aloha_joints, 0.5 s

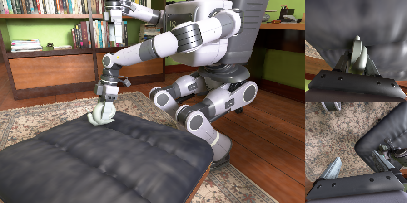R joints 106 12 -86 80 -76 100 -110, 450 -38 728, 0 0 -100, 0 100 0, 94. L joints 82 25 -104 74 72 -64 65, 573 169 463, 28 4 -96, -15 99 0, 45. Torso joints 18. Camera 701 935 806, -38 -85 -36, -91 41 0
[1.435, 0.429, -1.814, 1.285, 1.263, -1.115, 1.133, 0.48, 1.851, 0.217, -1.495, 1.399, -1.321, 1.748, -1.927, 1.00, 0.018]

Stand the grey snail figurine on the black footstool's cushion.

[1.475, 0.471, -1.788, 1.320, 1.312, -1.141, 0.982, 0.37, 1.851, 0.217, -1.495, 1.398, -1.321, 1.748, -1.927, 1.00, 0.018]
